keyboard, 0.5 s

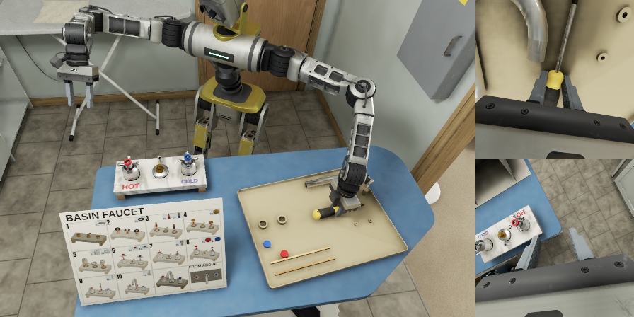R -472 743 840, -6 88 -48, -99 0 12, 50. L 398 1019 634, 0 100 0, 27 0 -96, 26. Base. Camera 1040, 4 76 64, 100 -5 0

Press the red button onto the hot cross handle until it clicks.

L> r2 z22
